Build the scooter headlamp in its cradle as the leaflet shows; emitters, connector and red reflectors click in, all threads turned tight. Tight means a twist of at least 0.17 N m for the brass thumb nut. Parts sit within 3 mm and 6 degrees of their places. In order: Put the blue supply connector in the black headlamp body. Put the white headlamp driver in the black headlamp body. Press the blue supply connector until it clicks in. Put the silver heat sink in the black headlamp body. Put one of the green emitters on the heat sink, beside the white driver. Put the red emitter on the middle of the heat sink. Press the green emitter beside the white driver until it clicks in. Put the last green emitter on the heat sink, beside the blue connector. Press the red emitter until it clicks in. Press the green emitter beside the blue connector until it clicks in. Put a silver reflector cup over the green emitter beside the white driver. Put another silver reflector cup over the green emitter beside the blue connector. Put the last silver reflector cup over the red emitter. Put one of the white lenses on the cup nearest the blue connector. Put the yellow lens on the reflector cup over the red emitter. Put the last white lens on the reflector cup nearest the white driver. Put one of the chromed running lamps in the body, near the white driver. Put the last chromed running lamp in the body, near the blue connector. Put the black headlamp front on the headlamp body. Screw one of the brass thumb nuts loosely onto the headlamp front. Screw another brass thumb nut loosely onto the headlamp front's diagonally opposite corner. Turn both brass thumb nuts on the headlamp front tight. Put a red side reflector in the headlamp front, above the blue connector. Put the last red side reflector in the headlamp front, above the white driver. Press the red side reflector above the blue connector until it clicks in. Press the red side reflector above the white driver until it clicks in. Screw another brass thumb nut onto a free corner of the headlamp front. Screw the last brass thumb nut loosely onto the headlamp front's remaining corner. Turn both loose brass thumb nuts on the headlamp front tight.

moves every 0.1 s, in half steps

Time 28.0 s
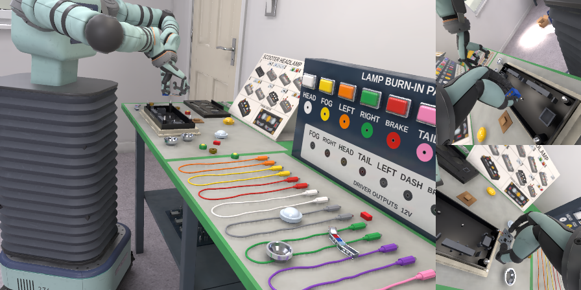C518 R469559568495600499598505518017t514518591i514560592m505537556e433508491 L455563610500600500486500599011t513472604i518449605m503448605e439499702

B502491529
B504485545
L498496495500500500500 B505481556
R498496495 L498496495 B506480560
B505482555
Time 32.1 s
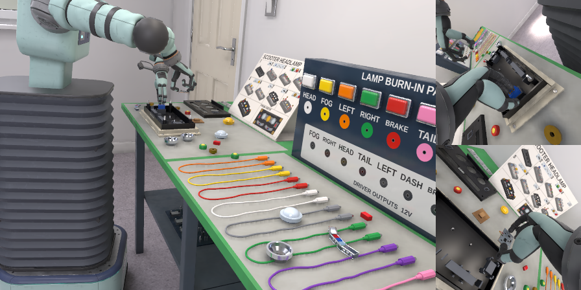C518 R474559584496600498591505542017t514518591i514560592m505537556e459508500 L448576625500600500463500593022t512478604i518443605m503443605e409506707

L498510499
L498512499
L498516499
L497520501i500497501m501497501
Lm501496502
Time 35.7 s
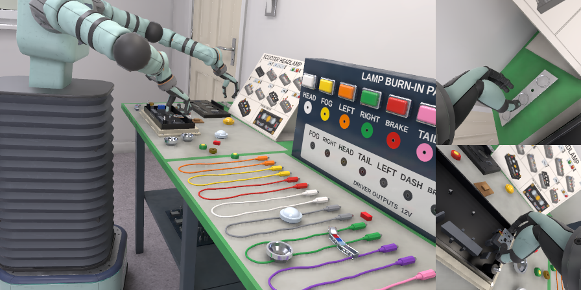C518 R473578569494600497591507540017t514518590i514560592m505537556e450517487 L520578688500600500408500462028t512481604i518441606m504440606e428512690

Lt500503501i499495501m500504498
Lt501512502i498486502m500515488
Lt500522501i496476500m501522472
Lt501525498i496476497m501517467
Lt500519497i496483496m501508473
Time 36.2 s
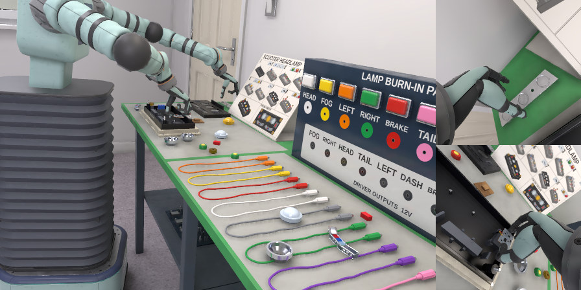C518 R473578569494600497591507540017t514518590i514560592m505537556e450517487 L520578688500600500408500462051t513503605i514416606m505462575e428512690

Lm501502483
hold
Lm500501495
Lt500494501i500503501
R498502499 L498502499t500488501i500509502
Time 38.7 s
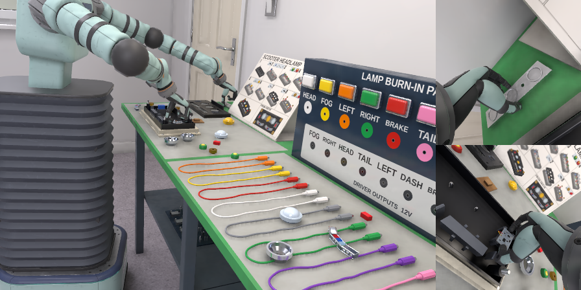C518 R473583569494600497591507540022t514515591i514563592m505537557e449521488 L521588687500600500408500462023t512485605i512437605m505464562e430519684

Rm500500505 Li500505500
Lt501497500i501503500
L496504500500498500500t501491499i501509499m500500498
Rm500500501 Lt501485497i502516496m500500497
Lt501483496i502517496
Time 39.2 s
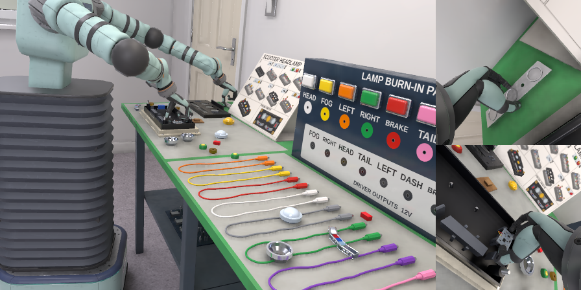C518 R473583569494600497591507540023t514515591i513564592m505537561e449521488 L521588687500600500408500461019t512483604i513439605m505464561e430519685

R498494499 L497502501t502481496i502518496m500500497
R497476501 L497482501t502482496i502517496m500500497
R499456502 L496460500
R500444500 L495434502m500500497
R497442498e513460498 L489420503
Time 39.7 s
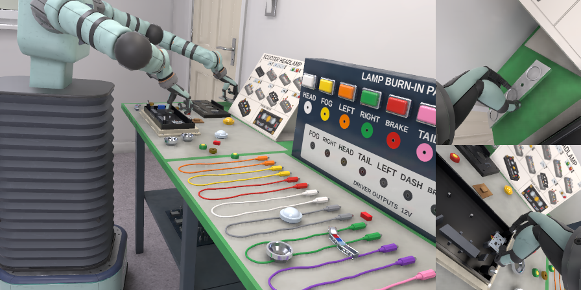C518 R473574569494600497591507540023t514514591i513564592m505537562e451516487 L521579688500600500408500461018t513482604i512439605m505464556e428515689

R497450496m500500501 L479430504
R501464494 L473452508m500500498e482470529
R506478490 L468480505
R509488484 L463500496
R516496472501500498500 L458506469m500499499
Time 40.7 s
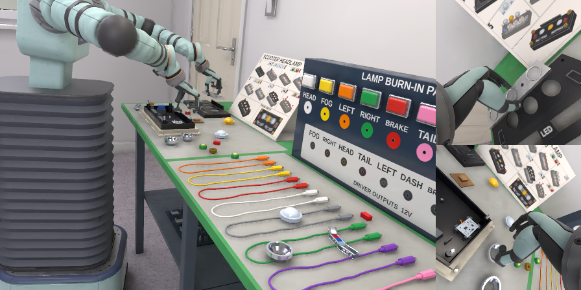C518 R482571553496600499592505540023t514514591i513564592m505537562e445508475 L500572663501600500408501461019t513482604i512439605m505463553e419509699

R532512447500500496500 L455490379e529508473
R530514446 L455490379e536514465
R530514446502500497500 L453494380500502500500e538518457
R531514449 L449496382e539522451
R531512449499502497500 L447496386e541524443
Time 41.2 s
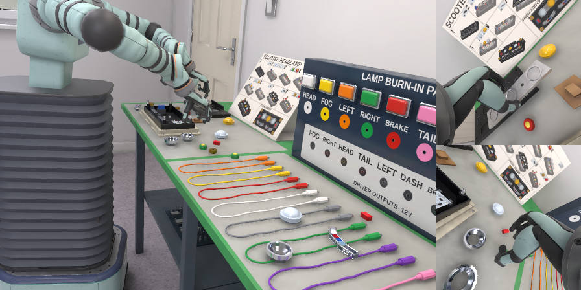C518 R492575538498600500592502540023t514514591i513564592m505537562e438505468 L486572631501600500407501463019t513482604i512439605m505463553e428513689

R528514449500502496500 L443502388e541528436
R524510456 L438508390e537530429
R518506469 L433512394499498502500e534532423
R509502484 L431520397e528536417
L437524408
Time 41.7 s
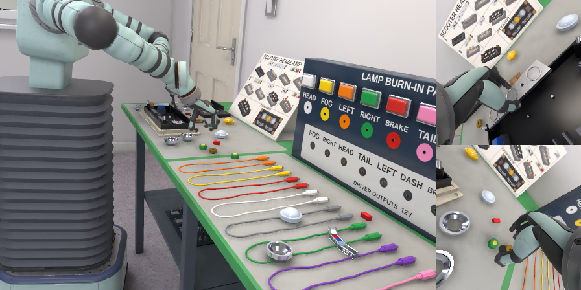C518 R497578529500600500592500539023t514514591i513564592m505537562e435504465 L471575605500600500408500462019t513482604i512439605m505463553e437522669

L456522439
L477518471
L491508492t500482495
hold
hold
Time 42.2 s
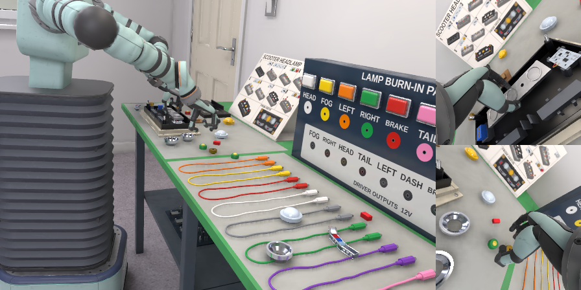C518 R497578530500600500592500539023t514514591i513564592m505537562e435504465 L465580596500600500408500462019t512482604i512439605m505463553e438526661

hold
hold
hold
L498496503
R498496503
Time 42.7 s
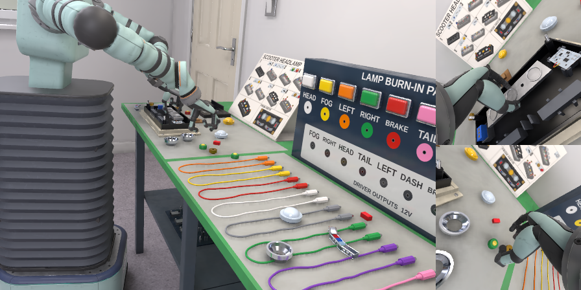C518 R497578529500600500592500539023t514514591i513564592m505537562e435504465 L465580596500600500408500462019t512482604i512439605m505463553e438526661

L498496503
hold
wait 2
Rt500499503i500503504m500500503
Rt500493510i500511511m499503518
Rt502483513i502519513m498522537
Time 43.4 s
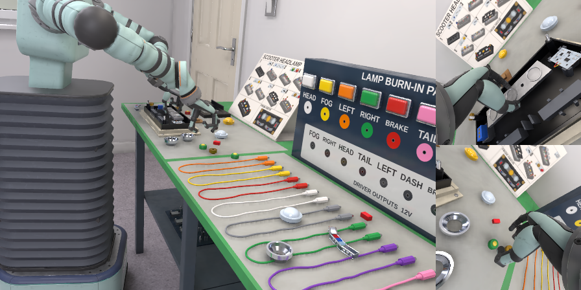C518 R497578530500600500592500539031t514511597i513572599m505536573e435504465 L465580596500600500408500462019t512482604i512439605m505463553e438526661

Rt501478510i504520508m498544539
Rt500482504i505513502m499546525
Rt498490500m500536508
Rt498496499m500518500
Ri500501500 Lt502483496
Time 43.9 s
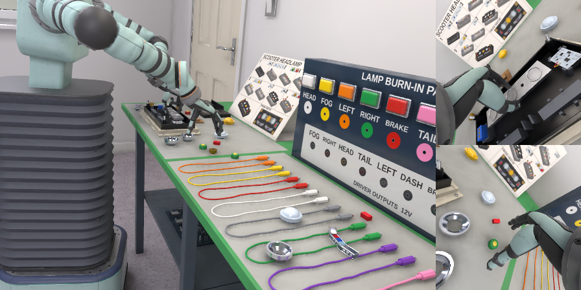C518 R497578530500600500592500539081t513490604i518589604m503588606e435504465 L465580596500600500408500462019t512482604i512439605m505463553e438526661

Rt499502500i500494501m500497499
R497500501t499508501i500488501m500490500 L497500501501498498500
R496502503t500512501i500488501m500488500 L497502501
R496504503t500514500i500492499m500488500 L498502499
R497508501t500512500i500492499m500488500 L498500499
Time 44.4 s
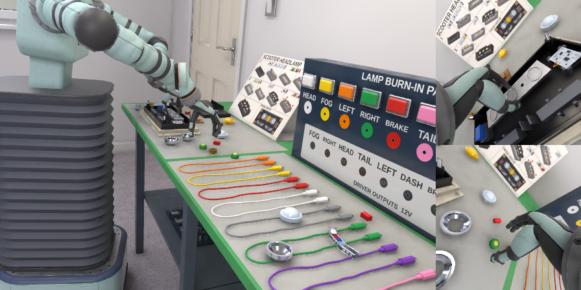C518 R497579530500600500592500539063t513501605i518576606m503577605e436505466 L465580596500600501408501461019t512482604i512439605m505463553e438527661

R497510501t500512500i500490500m500488500 L497500501
R496512503t500504500i500498500m500499500 L497502501503500499500
R498514503t500510500i500495500m500498500 L497502501
R499516502t500504500m500497500 L497502501
R497518501t500504500m500497500 L497508501
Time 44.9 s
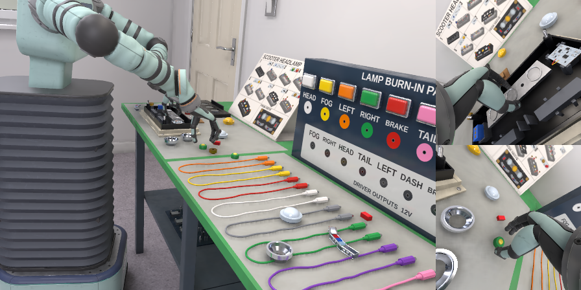C518 R497584530500600500592500539040t513514605i518567605m503567605e436508466 L465582596501600502408501461019t512482604i512439605m505463553e438528660

R497518501t501510499i500492499m500494499 L497514501
R497516501t500501500i500499500m500499500 L497514501
R497510501t500498500i500499500m500499500 L497510501
R497504501
Ri500501500
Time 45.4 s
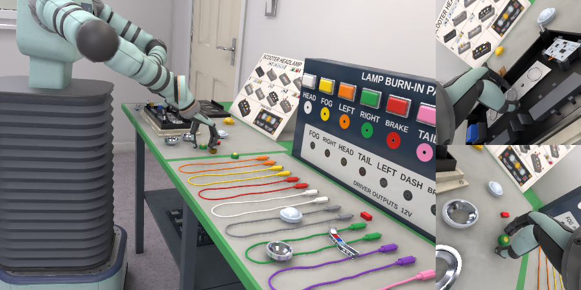C518 R497588530500600500592500539037t513515604i518564605m503565605e436511467 L465585596501600502408501461019t512482604i512439605m505463553e437529659

hold
hold
Rt500506500i500494500m500494500 L499500502t501491498i501509498
R498496503t500511500i500488500m500489500 Lt499500500i500501500
Rt500512500i500488500m500488500 Lt500501500i500499500
Rt500503500i500498500m500499500 Lt500502500i500498500
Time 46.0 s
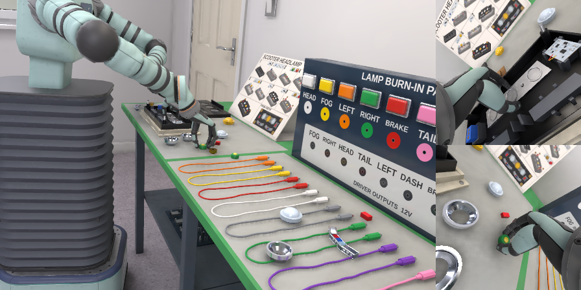C518 R497588530500600500592500539019t513523605i518555606m503555606e436511467 L465585596501600502408501461021t512484604i512438605m505463553e437529659

Rt500508498i500496499m500498499 Lt500502500i500498500
Rt501514495i500492497m500496498 Lt500503500i500497500
Rt501517495i499489497m500494498 Lt500505500i500495500m500501503
Ri499489496m500493497 Lt501506500i501495500m500500505
Rm501493498 Lt501506501i501495500m500500505
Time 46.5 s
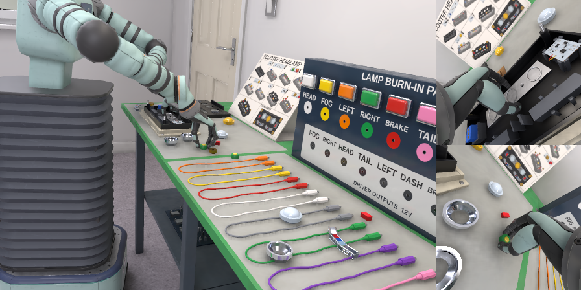C518 R497588530500600500592500539016t513526604i518554605m503555605e436511467 L465585596501600502408501461026t512487604i512435605m505463556e437529659

Lt501505501m500500505
R499486502i500490497 L497488501t501504501i501495500m500500505
R499466502 L499468502
R494454506500498500500 L500450504t501500500i500497500m500500502
R488454516500494500500 L499446506500504500500t500498500i499500500
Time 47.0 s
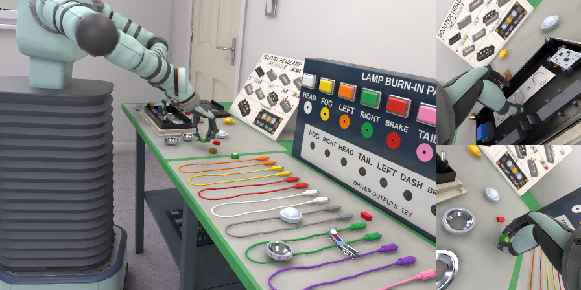C518 R496581531500600500592500540016t513525604i518553605m504555605e436507466 L465578596501600502408501461032t513491605i513430605m505463562e438527660

R477458542500486500500 L500454521500512500500i499502500
R458460580500476500500e522490517 L506466542498520499500i499503500
R445462602500470500500e534498530 L513478567497532501500i500502500
R441466609500466500500e537504537 L520484591499546502500
R440468611500466500500e541510546 L524486605500556500500
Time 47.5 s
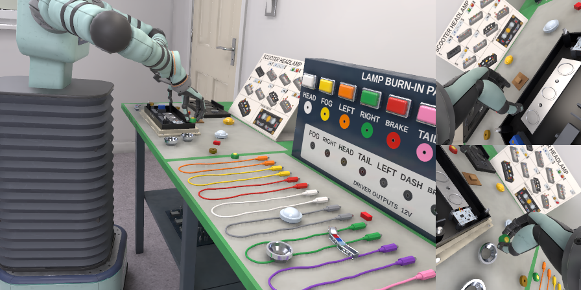C518 R484572554500600500579500562016t513525604i518553605m504555605e442506471 L469572613500600501400500491029t513489605i513432605m505463562e433519680

R440466611500466500500e545510555 L523486607500558500500
R442472603502468501500e544512561 L519490598499554502500
R448480593502470501500t502516495i499491497e539512561 L517494585499548502500
R459496573500476500500e530516553 L515502563498536499500
R474514547500484500500e517522539 L510514540498522499500
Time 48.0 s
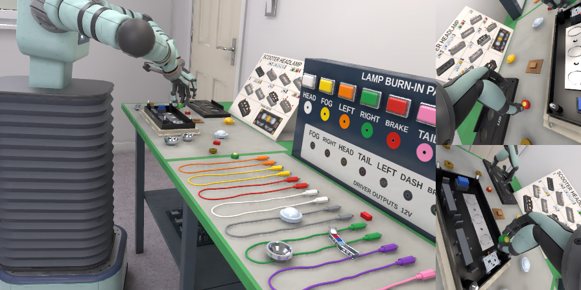C518 R472568579500600499560500580016t513525604i518553605m504555605e453509487 L475571636500600500405500532029t513489605i513432605m505463562e415505703

R485532526502492501500e505530524 L504526521500512500500
R490548513502496501500 L501534507500508500500
R495540504 L499528502
R496518500 L497512501
hold
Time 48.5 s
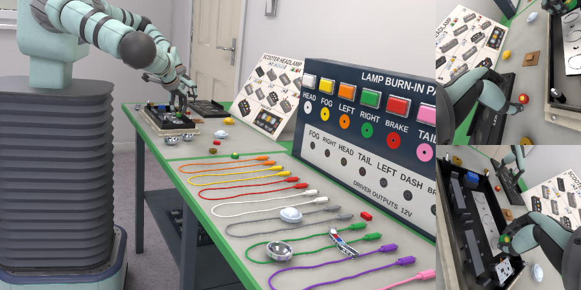C518 R470577582500600500557500582016t513525604i518553605m504555605e453516491 L475578638500600500407500537029t513489605i513432605m505463562e413508704

hold
hold
L499498497
R501498498
hold
R499498497
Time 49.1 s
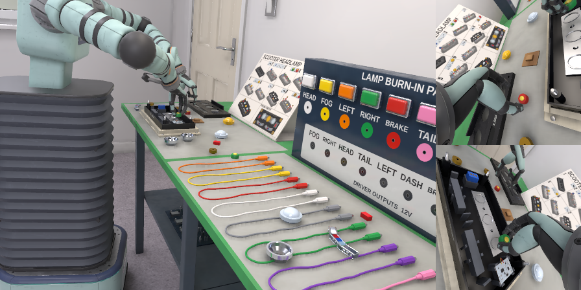C518 R471577582500600500557500582016t513525604i518553605m504555605e453516491 L475578638500600500407500537029t513489605i513432605m505463562e413508704

hold
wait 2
Lt500502500i500497501m500500504
R498496499 Lt499508501i502490501m499497519
Lt500516500i504483500m498478537
Lt500519498i505482498m498456538
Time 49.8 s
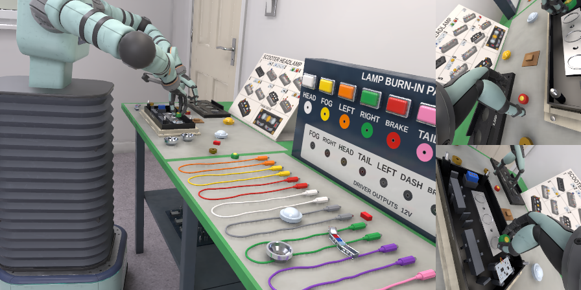C518 R471577582500600500557500582016t513525604i518553605m504555605e453516490 L475578638500600500407500537042t512497606i514423607m504461581e413508704

Lm499454525
Lm500465508
Lm500482500
hold
hold
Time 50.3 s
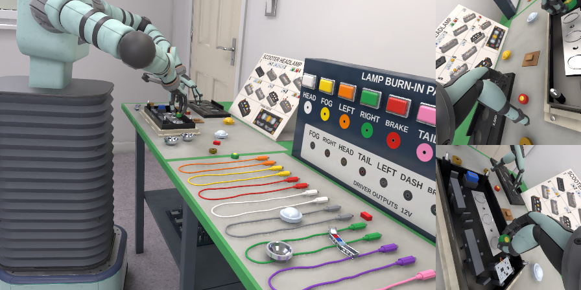C518 R471577582500600500557500582016t513525604i518553605m504555605e453516490 L475578638500600500407500537081t513510603i518411604m503411605e413508704

R498502499 L498500499t500493501i500503501m500503500
R497504501 L498502499t500487501i500508501m500509500
R497506501 L499506497t500485501i500511501m500512500
R499506502 L499508497t500487500i500512500m500512500
R500506500 L498510499t500488500i500511500m500512500
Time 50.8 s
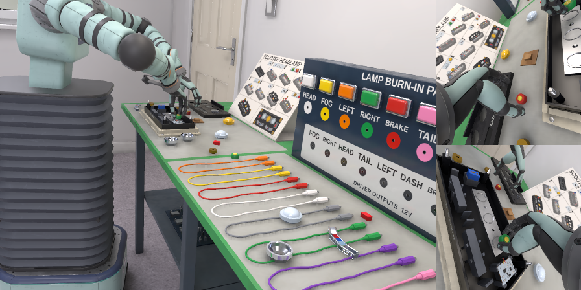C518 R471579582500600500558500582016t513525604i518553605m504555605e453518491 L476580637500600500407500537058t513494605i518424605m503423605e414509703

R498506499 L498512499t500493500i500511500m500512500
R497506501 L498516499t500495500i500501500m500501500
R497506501 L498518499t500491499i500502500m501500500
R498508499 L498518499t500498500i500502500m500502500e507508492
R497508498 L498518499t500499500i500504500m500505500
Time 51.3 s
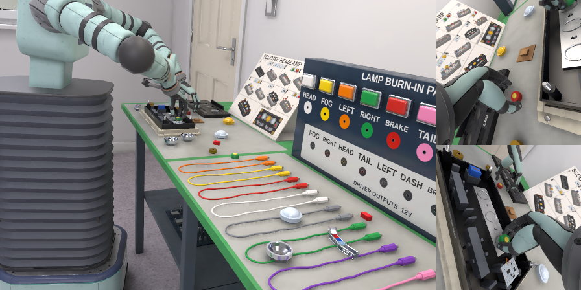C518 R471582582500600500557500582016t513525604i518553605m504555605e452519491 L476586637500600500407500537041t513485604i518431606m504430605e414512702

R497506498 L498516499i500505500m500505500
R498504499t503516495m500493497 L498512499t500498500i500502500m500501500
Lt500490498i500506499m500502499
Lt500498500i500502500m500501500
R498498499 Lt500503500i500501500m500502500
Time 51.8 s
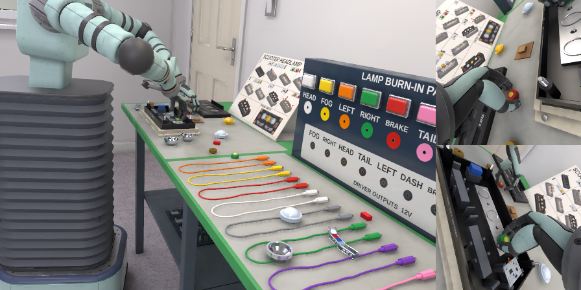C518 R470583582500600500557500582016t515525604i518553605m503554605e452520491 L476588637500600500407500537033t513481604i518437605m504434605e414514701

hold
hold
hold
L497498496
hold
hold
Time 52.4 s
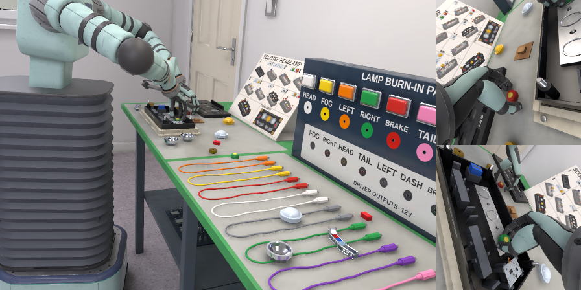C518 R470583582500600500557500582016t515525604i518553605m503554605e452520491 L475588637500600500407500537038t513486604i518436605m504435605e414514701

Rt500516495
L498496499
hold
Rt500508498i499496499m500497499 Lt500495500i500506500m500505500
Rt501500500i500500501m500499500 Lt500489500i500511500m500511500
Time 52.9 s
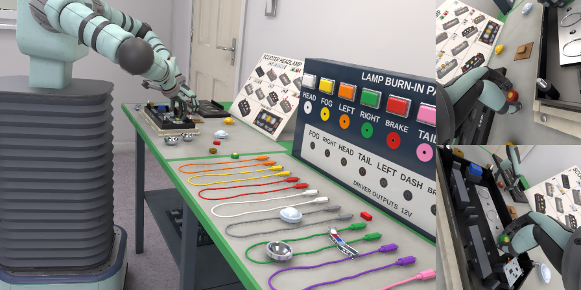C518 R470583582500600500557500582017t514525604i518554605m503555605e452520491 L475588637500600500407500537034t513484604i518438605m504438605e414514701

Rt501499500i500501500m500501500 Lt500489500i500512500m500512500
Rt500499500i500501500m500502500 Lt500491500i500506500m500505500
Rt500498500i500502499m500503500 Lt500500501i500504500m500504500
Rt500498500i500503500m500503500 Lt500496499i500504499m500502499
Rt499494500i500506500m500506500 Lt501489496i500508497m500504498
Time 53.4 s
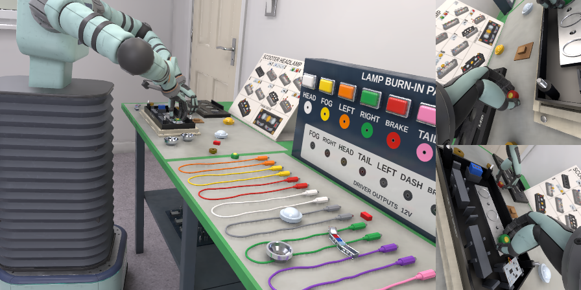C518 R470583582500600500557500582023t515522604i518557605m503558605e452520491 L475588637500600500407500537019t513478605i518447606m504446605e414514701

R498498499m500504500 Lt502483494i499510496m500505498
Rt499496500 Lt501486496i499508497m500504498
Rt499498500 Lt501489497m500505499
R498488499m500501501 L498490499i500508498
R498472499m500502501 L498480499
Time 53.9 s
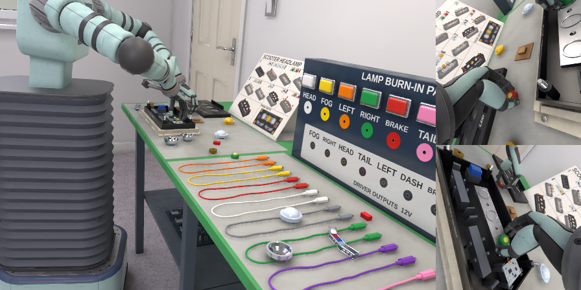C518 R470582582500600500557500582032t513517604i518561605m503561605e452520491 L475587637500600500407500537017t513476604i518448605m503446605e414514701

R493468492m500501500 L498474499
R481482473 L498472499
R479498472 L498478499
R488506484 L498488499
R496510495
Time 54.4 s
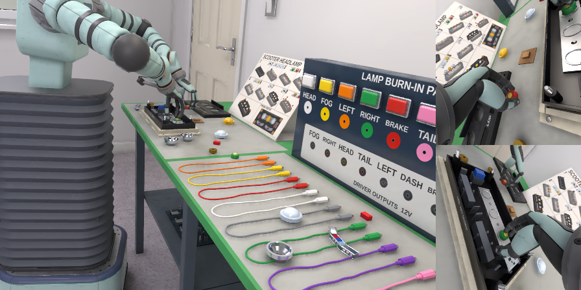C518 R467580578500600500557500582032t513517604i518561605m503562605e450518487 L475583637500600500407500537017t513476604i518448605m503446606e414511702

R498514499
R498516499
R499520497m500501502
R499520497m500502502
Ri499502501 L501498498
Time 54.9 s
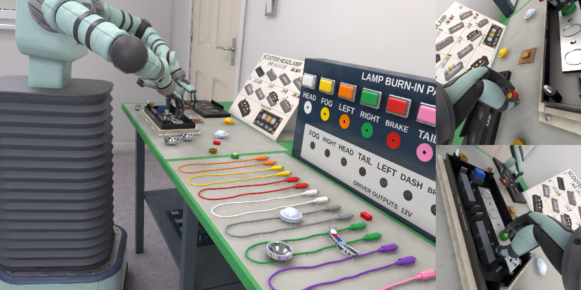C518 R467580578501600502557498582030t513517604i518560604m503559604e449519487 L475583637500600500407500537017t513476604i518448605m503446606e414511702

Ri499502502m501504503
Ri499503502
Rm501505503
Ri500504501
Ri500504501m501506503
Rm501507503 L504498500
Ri500505501
Rm500508503
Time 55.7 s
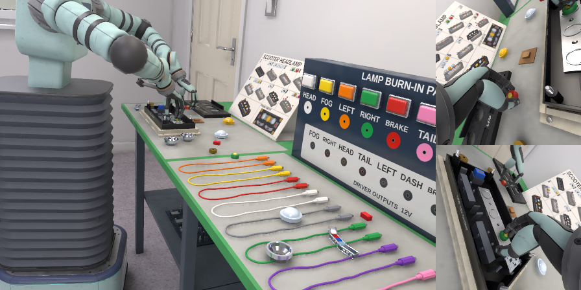C518 R467580578502600502557497582030t513517605i518560605m504559605e449519486 L476583637500600500407500537017t513476604i518448605m503446606e414511702

hold
Ri500506501m500508503
R499516497t499498500i500508501m500511503 L501496498
R499496497t499497500i499510501m500513503 L499486497
R500474496m500514503 L498476495
R506452494i500502500 L498474492
R511444485498504499500i501496499m500498499 L494476485
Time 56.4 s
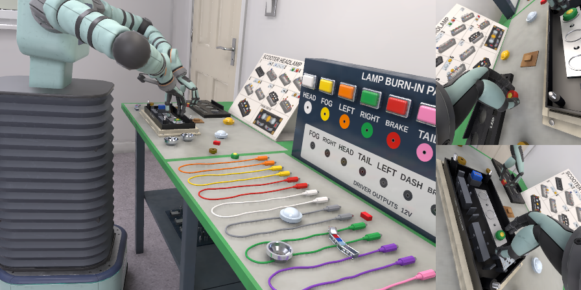C518 R468577578500600501558499582043t513514605i517570606m504572608e450515486 L476580636500600500407500537017t513476604i518448605m503446606e415509702

R522454469500508500500m500493498 L489480478
R537470450500512500500m500492498 L488484468502498501500
R558492429500518500500e481464460 L488488452502496501500
R573506415499522502500 L485492437500496500500t500489497m501506497
R579512409499522502500 L483494428500496500500
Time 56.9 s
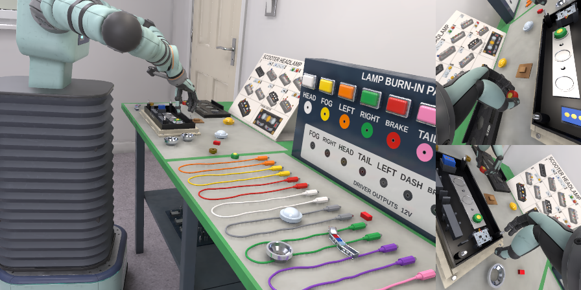C518 R481570562500600500568500573039t512514605i518565605m504565605e446505476 L473576625500600500406500535017t513476604i518448605m503446605e420512698

R579512407500522500500 L479492427500496500500e538522457
R577512408499524497500 L479494427500496500500i499507498m500505498e540522453
R574514408499524497500 L479494427500496500500t500487496e538524448
R576514409498522499500 L479494427500496500500t500488497e537526445
R578512410498522499500 L480496429500496500500e534524443
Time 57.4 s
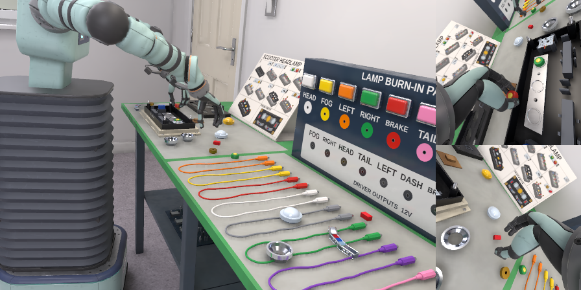C518 R500574539500600500581500559039t512514605i518565605m504565605e441501470 L468575607500600500405500531017t512477604i517448605m503446605e430518685

R578512410500524500500 L483504445t501486496i500509497m500506498
R574510413500524500500 L488506464498498499500t501487496i500508497
R561510428499520497500 L492508482t501488497i500507498m500505498
R544506449499514497500 L495508493
R524502474 L496504500500500500500i499506498
